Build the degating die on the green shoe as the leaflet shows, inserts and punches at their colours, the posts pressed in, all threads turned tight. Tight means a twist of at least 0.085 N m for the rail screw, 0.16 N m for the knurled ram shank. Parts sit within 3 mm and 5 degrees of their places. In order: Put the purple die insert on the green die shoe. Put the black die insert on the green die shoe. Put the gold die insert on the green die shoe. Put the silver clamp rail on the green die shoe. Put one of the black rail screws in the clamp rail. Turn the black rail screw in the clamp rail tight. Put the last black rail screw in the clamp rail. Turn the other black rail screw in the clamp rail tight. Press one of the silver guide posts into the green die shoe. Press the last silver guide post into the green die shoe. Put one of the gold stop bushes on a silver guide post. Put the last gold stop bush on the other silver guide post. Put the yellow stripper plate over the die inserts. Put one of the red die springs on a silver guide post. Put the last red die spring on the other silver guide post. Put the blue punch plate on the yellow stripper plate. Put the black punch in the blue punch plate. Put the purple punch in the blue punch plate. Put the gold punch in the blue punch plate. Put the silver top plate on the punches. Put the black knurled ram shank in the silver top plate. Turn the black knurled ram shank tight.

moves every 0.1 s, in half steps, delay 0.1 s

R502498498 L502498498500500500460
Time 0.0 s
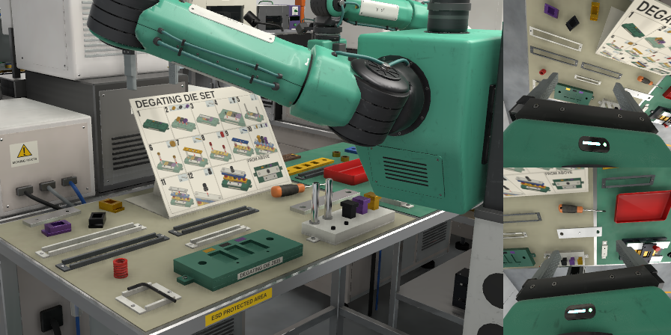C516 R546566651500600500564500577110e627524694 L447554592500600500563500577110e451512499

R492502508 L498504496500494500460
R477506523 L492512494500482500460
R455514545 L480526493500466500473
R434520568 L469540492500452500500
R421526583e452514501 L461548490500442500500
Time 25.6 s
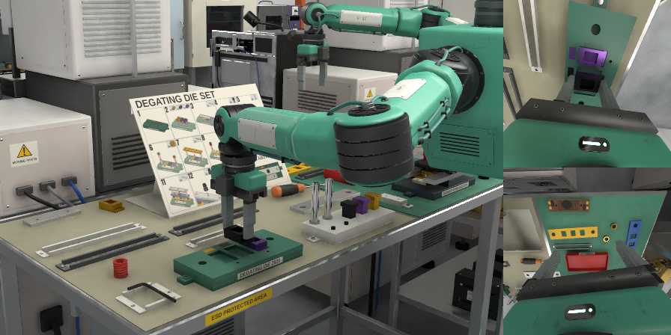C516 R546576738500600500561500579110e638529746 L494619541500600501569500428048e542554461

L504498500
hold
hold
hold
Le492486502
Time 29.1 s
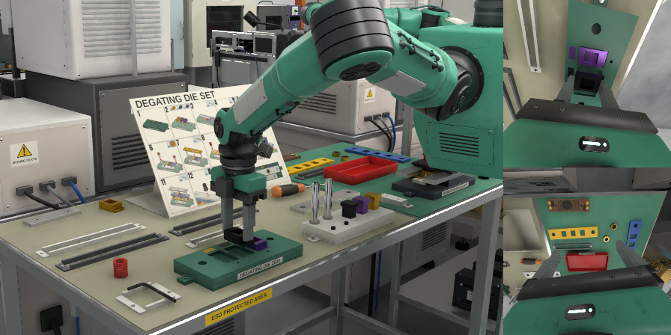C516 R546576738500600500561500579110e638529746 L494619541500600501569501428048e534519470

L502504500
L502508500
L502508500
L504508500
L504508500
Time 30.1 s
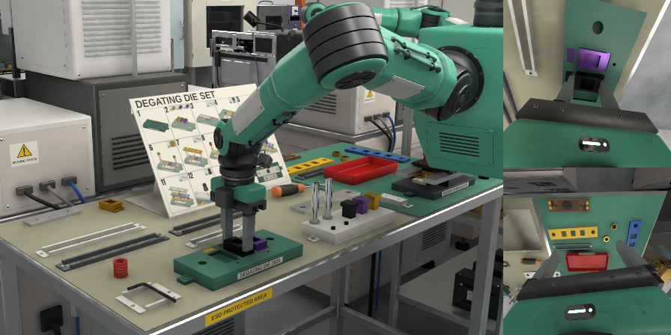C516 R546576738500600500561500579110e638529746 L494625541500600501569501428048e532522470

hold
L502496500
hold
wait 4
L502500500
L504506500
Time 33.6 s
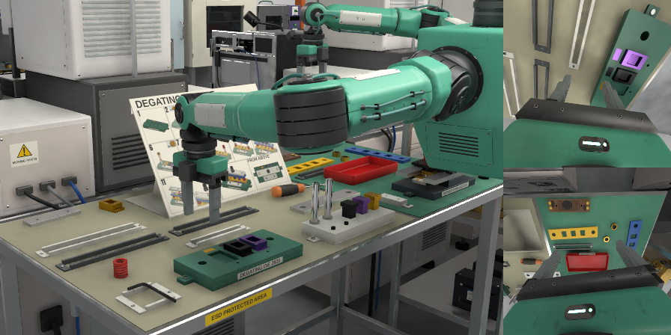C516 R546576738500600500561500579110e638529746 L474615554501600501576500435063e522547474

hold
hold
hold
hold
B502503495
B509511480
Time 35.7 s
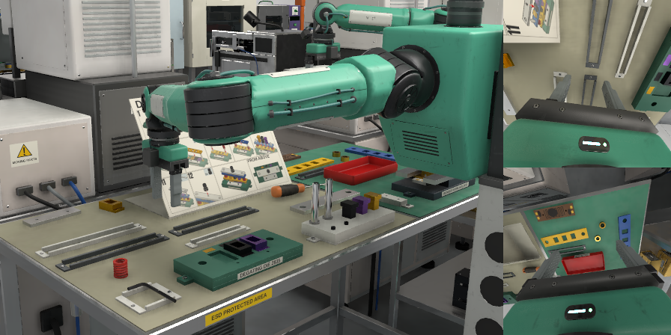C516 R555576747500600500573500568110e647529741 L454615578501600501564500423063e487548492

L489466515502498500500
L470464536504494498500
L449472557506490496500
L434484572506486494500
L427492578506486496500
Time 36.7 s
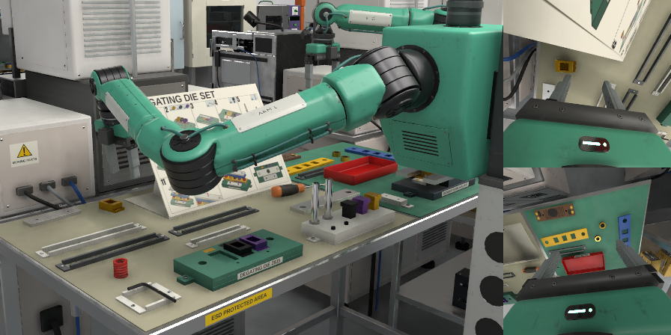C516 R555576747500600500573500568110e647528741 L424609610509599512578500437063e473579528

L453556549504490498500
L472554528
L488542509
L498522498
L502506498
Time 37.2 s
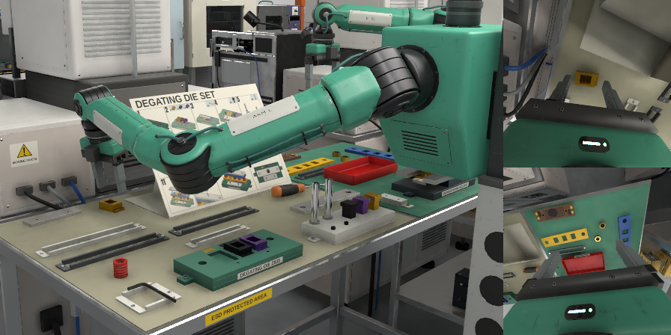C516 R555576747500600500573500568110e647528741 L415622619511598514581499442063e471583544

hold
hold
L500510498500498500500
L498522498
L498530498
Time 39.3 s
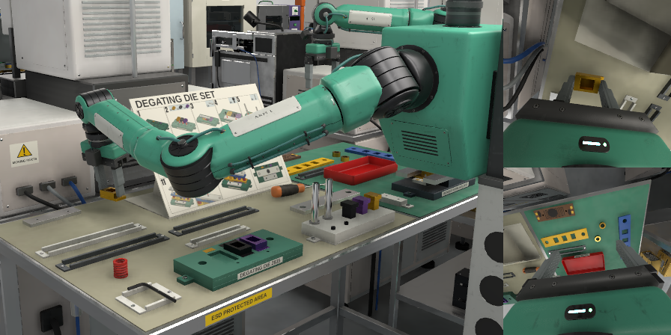C516 R555576747500600500573500568110e647528741 L417620614509599514581501442048e472583538

L552478403500506498500
L558488394500506498500
L562496390500506498500
L566498390500506498500
L570496398500506500500
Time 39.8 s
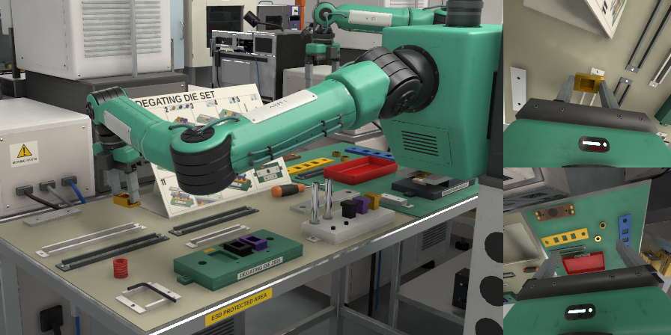C516 R555576747500600500573500568110e647529741 L432617587511598513578500438048e480573508

L569494412500506500500
L567494420500506500500e541324449
L575494417500506500500e550326469
L585494411502506500500e561346478
L595496410500506500500
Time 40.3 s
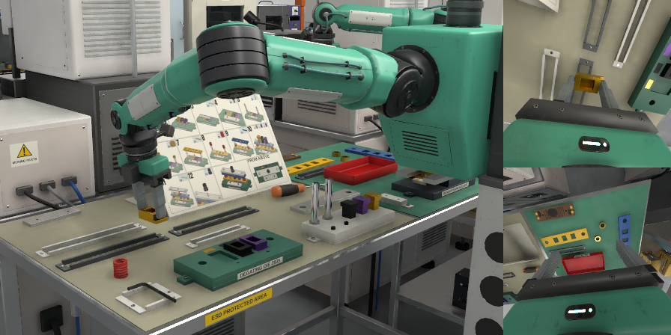C516 R555576747500600500573500568110e647529741 L451617563511599513574500433048e493529488

L599496416500506500500
L602496422500506500500
L600496426500506500500
L592496432500506500500
L581498441500506500500
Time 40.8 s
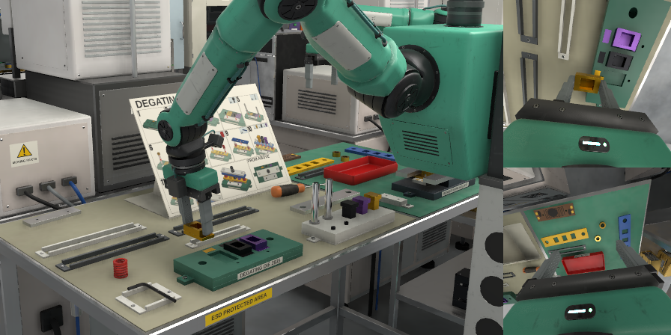C516 R555576747500600500573500568110e647529741 L477617541512599513571501429048e512500484

L556502461e536480492
L531506478e516498493
L511508489e498504500
L504508498
hold
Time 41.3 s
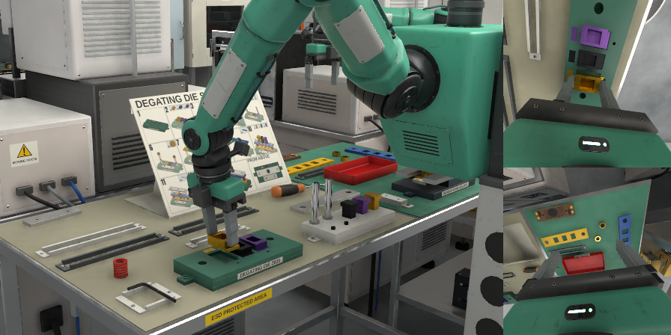C516 R555576747500600500573500568110e647529741 L487619534512598513569501428048e521494483

hold
hold
L502500500
L502504500
L500508500
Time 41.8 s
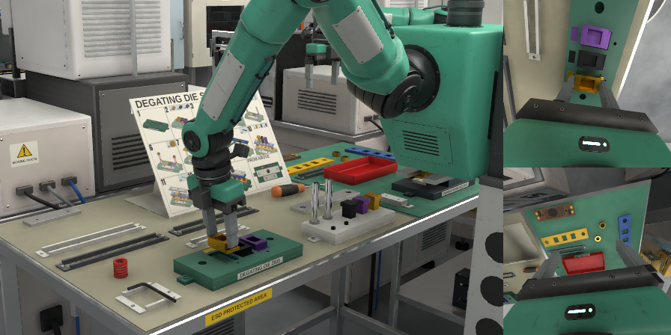C516 R555576747500600500573500568110e647529741 L487620534512598513569501428048e520494483

L500508500
L502508500
L502508500
L502508500
L502508500
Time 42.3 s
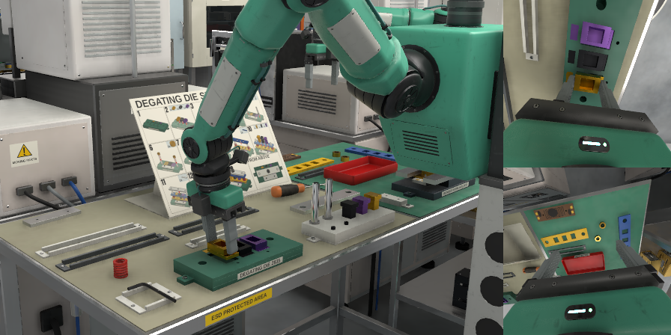C516 R555576747500600500573500568110e647529741 L486623534512598513569501428048e518496483

L502508500
L502508500
L504504500
L502496500
hold
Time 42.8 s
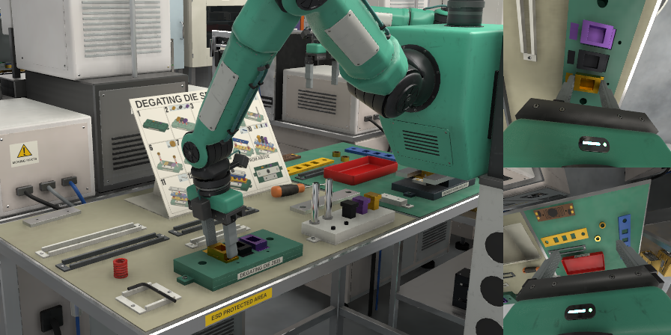C516 R555576747500600500573500568110e647528741 L486625534512599512569501428048e516497483

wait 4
L502498500
L502504500
L502510500
L502514500
L502518500
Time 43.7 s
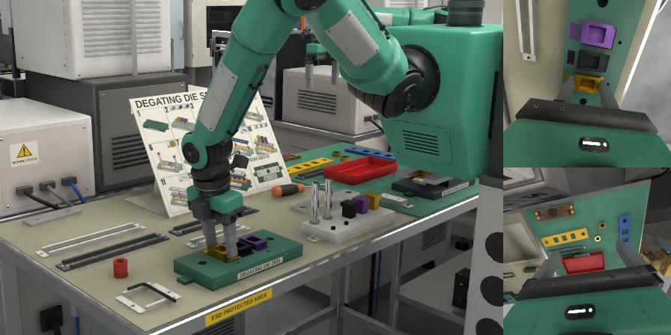C516 R555576747500600500573500568110e647528741 L486625534512599512569501428048e515497484

L502520500
L502520500
L502522500
hold
hold
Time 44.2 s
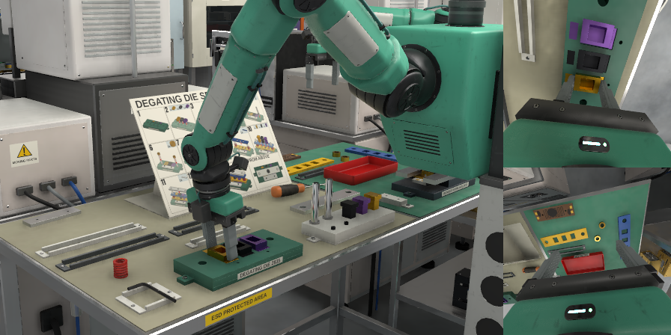C516 R555576748500600500573500568110e647529741 L486626534512599512569501428048e514498484

L502510498
L502502498500502500510
L502500498500502500508
L504498500
hold
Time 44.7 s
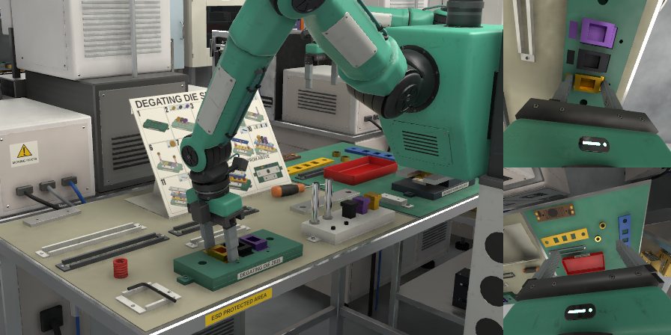C516 R554576747500600500573500568110e647529741 L486627534512598512569501427056e515498484

L504492500
L500476500
L496458500500504500494
L480450503500520504500
L460450508502534506500
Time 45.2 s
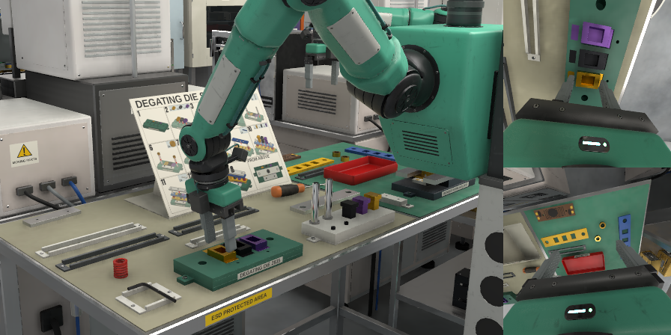C516 R555576747500600500573500568110e647528741 L485620534512599512566501425050e518495483

L443464513502548508500
L433480514501556510500
L427492514501562512500
L423496517501566512500e461556492
L423498517501568510500
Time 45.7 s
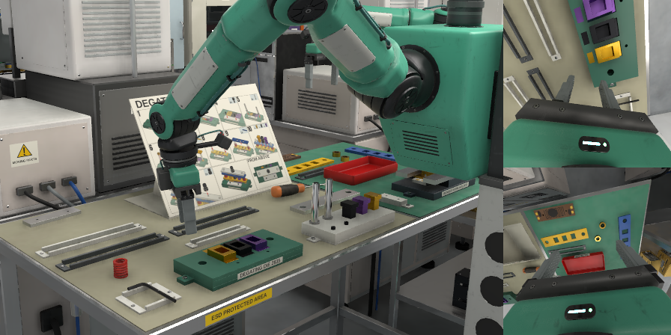C516 R555576747500600500573500568110e647529741 L468614538508599508522506403050e516500481

L423498519501568510500
L423500521499566510500
L425500522498568508500
L425500526498568506500
L428500530498568506500
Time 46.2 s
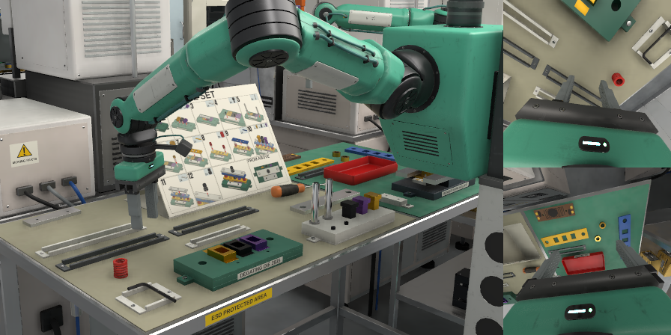C516 R555576747500600500573500568110e647529741 L446614544504600504458505409050e504516482

L430502532498568506500
L432500534498568506500
L432500538500570504500
L434502542500570502500
L436504544500568502500
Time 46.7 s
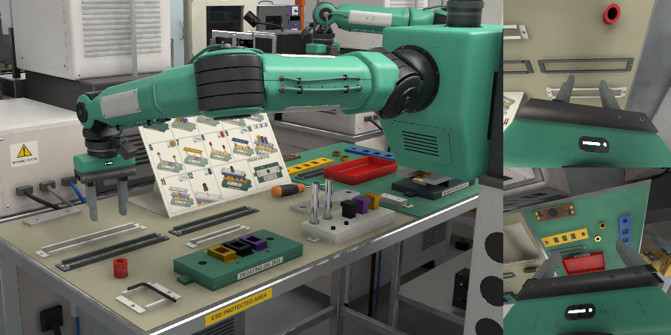C516 R555576747500600500573500568110e647529741 L426615554502600501412502453050e491538487

L437502548500568504500
L439502552500568502500e456590571
L441502554500570502500e457576581
L441500556500570502500
L443502555500568502500
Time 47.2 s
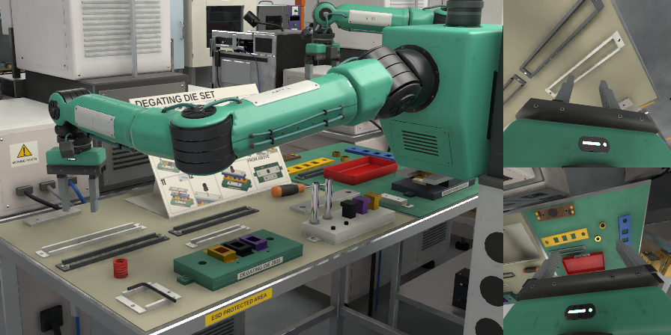C516 R555576747500600500573500568110e647528741 L409616567501600501401501516050e480563504

L444502563500564502500
L444504573500560502500
L453506591500548502500
L462506604500536502500
L474512610498520502500
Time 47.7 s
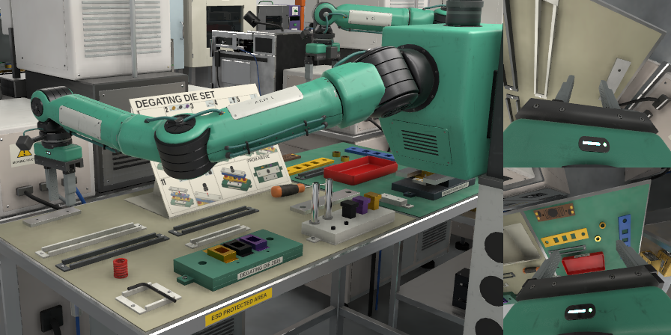C516 R555576747500600500573500568110e647528741 L394618588502600501423501564050e470572531

L486518605
L494524572500500504500
L498526538
L501518512
hold
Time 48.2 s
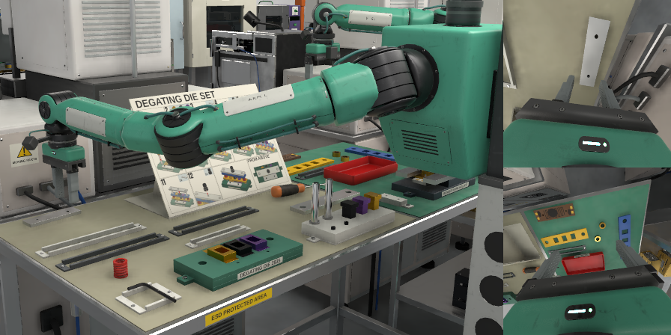C516 R555576747500600500573500568110e647528741 L391624608501600500427500568050e467573554

L502498498
hold
L502500500
L498518498
L494534496
L498536496
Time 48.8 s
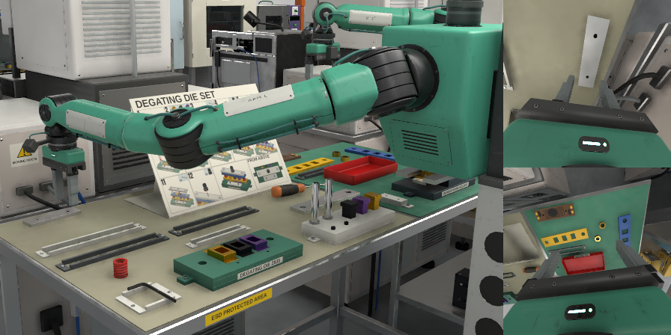C516 R555576747500600500573500568110e647528741 L390627608500600500427500568050e468574555

L502528498
L504512498
L502500500500498502500
L502496500
hold
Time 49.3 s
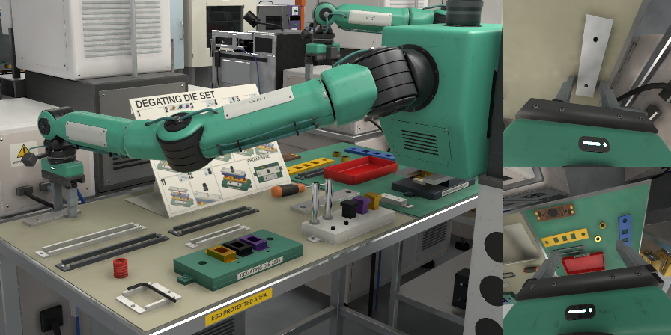C516 R555576747500600500573500568110e647528741 L390633608500600500426500568050e468576556

L502496498500500500460
L504496500500500500460
L504498500500500500460
hold
L502494500
L504476500
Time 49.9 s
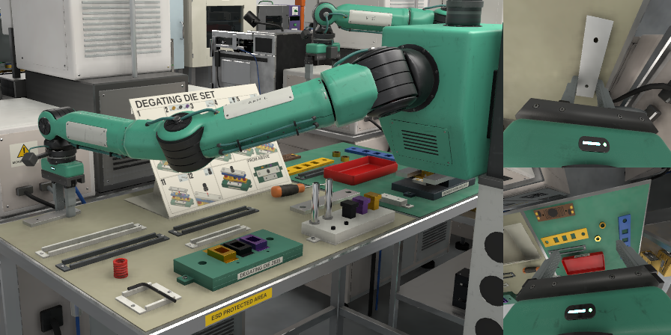C516 R555576747500600500573500568110e647528741 L390633607500600500426500567036e468576556

L506454498
L517434489500502502500
L533424482
L556434467500504500500e508500427
L577450455500506498500
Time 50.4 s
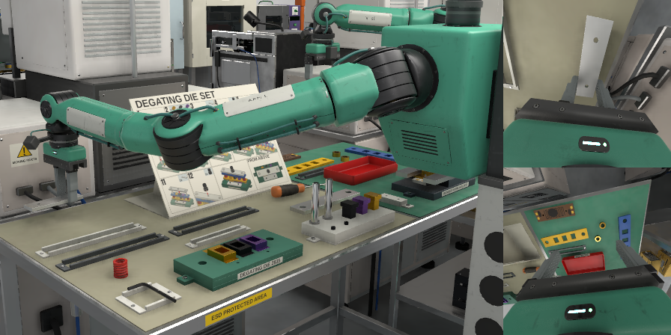C516 R555576747500600500573500568110e647528741 L393621605499600500427499568036e468573548

L593470442500506498500
L602482438500506500500
L610490435500508500500
L616494437498508498500
L621496449498508498500
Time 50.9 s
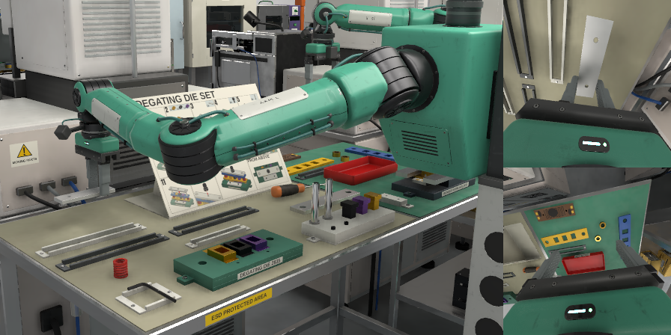C516 R555576747500600500573500568110e647528741 L417614590499600501431499572036e475571517

L624496465500510498500
L626496489500510500500
L627496514500510500500
L621496545500510498500
L610496570500510498500
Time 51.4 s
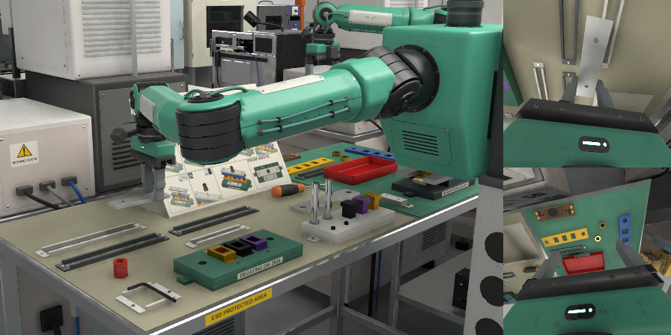C516 R555576747500600500573500568110e647528741 L450614584499600500438500578036e484556497

L595498589500510500500
L584498599500510500500
L578498606500508500500
L570496606500508500500e467568618
L542496604500508500500e467534614
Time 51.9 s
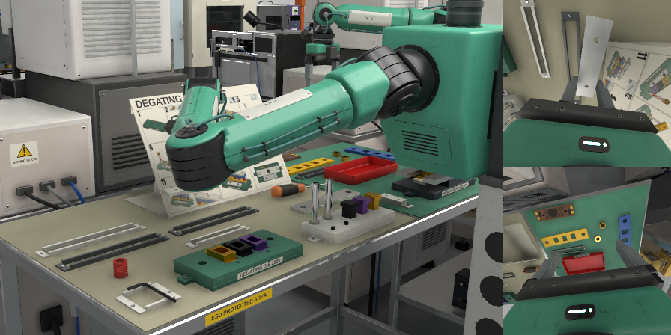C516 R554576747500600500573500568110e647528741 L475614607500600500444500583036e477575515

L509496592500508500500e470506598
L481496555e481494557
L467496518502502502500e493492518
L474496500
hold
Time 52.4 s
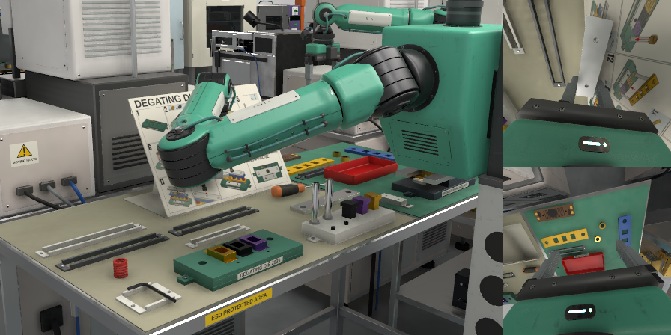C516 R555576748500600500573500568110e647528741 L476614626500600500449501586036e471578535

hold
hold
hold
L502498498
hold
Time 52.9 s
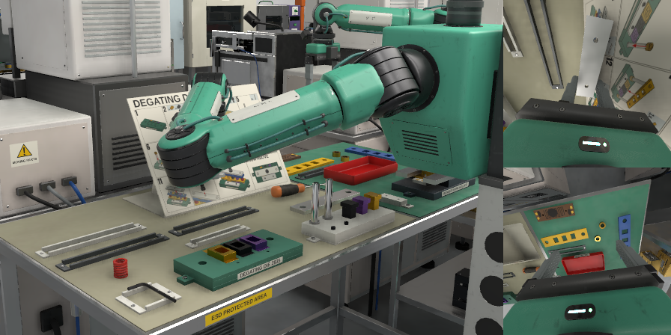C516 R555576747500600500573500568110e647528741 L475614626500600500449500586036e471578535

hold
hold
B498502503
B493509513
B486518528
B479527541
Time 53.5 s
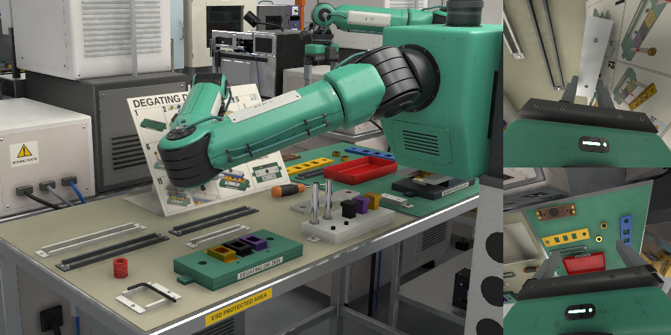C516 R552577746500600499572500569110e644528739 L474614623500600500448500585036e472578530

B472534553
B467540562
B463544569
B461545572
B461545572
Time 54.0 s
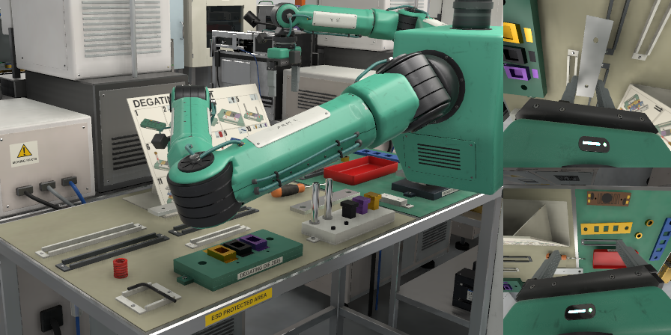C516 R519576702500600500556500583110e611528717 L468614566500600500431500573036e485578476

L502496500 B463543570
B466540564
B471534555
B477527543
B485519530
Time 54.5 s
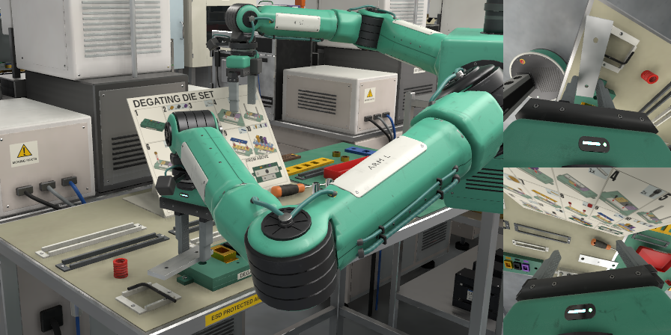C516 R493576644501600500534499594110e578528681 L477615499500600501416500553036e515578417

B493510515
hold
hold
hold
hold
